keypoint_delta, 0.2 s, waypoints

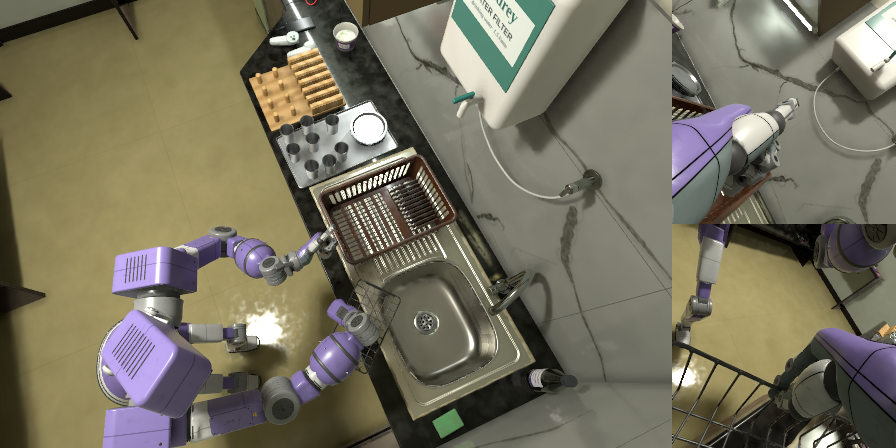R -9 1359 185, 16 98 7, -80 9 59, 0, tips 15 48 122, 25 51 126, 5 46 122, -10 43 56. L -3 1153 352, 97 -5 -23, -23 5 -97, 0, tips 65 -95 80, 22 -40 60, 5 -39 60, -12 -37 51. Base. Camera 2293, -2 94 35, 100 2 0

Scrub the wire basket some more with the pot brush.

R495500493499500500496501494t505524487i494481491m500490494r500500500 L500500500499500500499500500t499499500i500497497m500496496r500498498 B500500500
